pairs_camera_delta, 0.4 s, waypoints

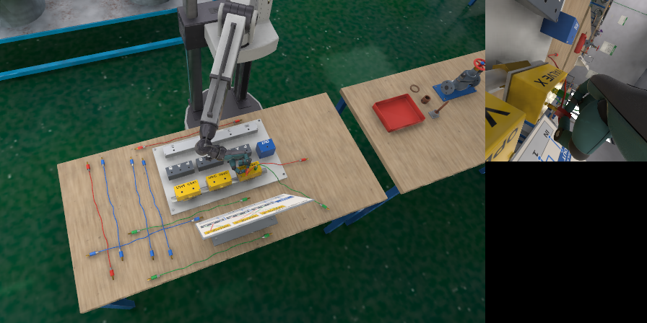R 22 45 1449, 57 82 4, 75 -54 39, 0, tips 18 36 104, 19 59 105, 7 33 72, -8 29 65, -17 31 58. Base. Camera 2276, 9 -43 -90

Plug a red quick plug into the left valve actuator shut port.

position x=-4 y=-1 z=+6 rotation rx=+0.0 ry=+0.0 rz=+0.0 grip=+1 thumb thumb_x=-1 thumb_y=+4 thumb_z=-4 index index_x=+1 index_y=-5 index_z=-1 middle middle_x=+0 middle_y=+0 middle_z=+0 ring ring_x=+0 ring_y=+0 ring_z=-2 little little_x=+1 little_y=+1 little_z=+0 | base forward=+0 left=+0 turn_left=+0.0
